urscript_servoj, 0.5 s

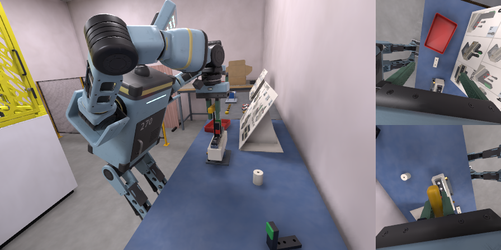R joints 156 23 -115 100 -54 79 158, 458 -90 229, 1 0 -100, -100 6 -1, 17. L joints 145 56 -89 118 118 -104 -20, 383 252 271, 0 -1 -100, 100 6 0, 110. Torso joints 426. Base. Camera 614 -677 430, -39 85 -35, 92 38 -10
servoj([2.7146, 0.4029, -2.0063, 1.7473, -0.9437, 1.3729, 2.7636]) # right
rq_move(215) # right
servoj([2.5298, 0.9784, -1.5452, 2.0592, 2.0671, -1.8228, -0.3562]) # left
rq_move(0) # left
set_torso([0.426])
set_base([0.000, 0.000, 0.0000])

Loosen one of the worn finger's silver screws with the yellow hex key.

servoj([2.6998, 0.4118, -2.0184, 1.7759, -0.9657, 1.3459, 2.7745]) # right
rq_move(255) # right
